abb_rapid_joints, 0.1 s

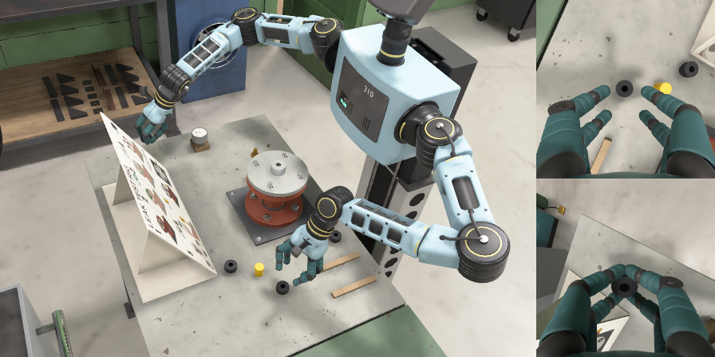R joints 68 63 -79 92 -121 63 10, 586 -372 76, 44 -12 -89, -82 -45 -34, 0, tips 19 -7 129, 19 5 129, -19 7 129, -19 -9 130. L joints 71 74 -91 136 -128 72 5, 408 235 79, 37 0 -93, 40 -90 16, 37, tips 18 26 131, 19 -27 131, -19 -27 131, -19 26 131. Torso joints 748. Base. Camera 817 791 1073, -35 -61 -71, -90 44 6
T_ROB_R: MoveAbsJ [67.7,62.7,-79.0,91.9,-121.3,63.1,10.1], vmax, fine, tool0;
T_ROB_R: g_MoveTo 0.0;
T_ROB_R: Set_thumb [19.1,-6.6,129.0];
T_ROB_R: Set_index [18.6,5.3,129.4];
T_ROB_R: Set_middle [-18.6,7.2,129.5];
T_ROB_R: Set_ring [-18.6,-9.2,130.0];
T_ROB_L: MoveAbsJ [71.4,74.0,-91.3,136.4,-128.3,71.8,4.6], vmax, fine, tool0;
T_ROB_L: g_MoveTo 36.8;
T_ROB_L: Set_thumb [18.2,26.4,130.8];
T_ROB_L: Set_index [18.6,-26.6,131.0];
T_ROB_L: Set_middle [-18.6,-26.6,131.1];
T_ROB_L: Set_ring [-18.6,26.5,131.3];
Set_torso [747.7];
Set_base [0.0,0.0,0.0];

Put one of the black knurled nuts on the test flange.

T_ROB_R: MoveAbsJ [68.1,63.5,-79.2,94.3,-121.2,64.0,8.7], vmax, fine, tool0;
T_ROB_R: Set_thumb [18.1,0.3,126.0];
T_ROB_R: Set_index [18.6,-7.7,122.7];
T_ROB_R: Set_middle [-18.6,-6.1,122.5];
T_ROB_R: Set_ring [-18.6,6.5,122.2];
T_ROB_L: MoveAbsJ [71.4,74.0,-91.3,136.5,-128.3,71.8,4.6], vmax, fine, tool0;
T_ROB_L: g_MoveTo 37.0;
T_ROB_L: Set_index [18.6,-27.2,131.4];
T_ROB_L: Set_middle [-18.6,-26.1,130.9];
T_ROB_L: Set_ring [-18.6,27.1,131.7];
Set_base [-0.1,0.1,0.0];
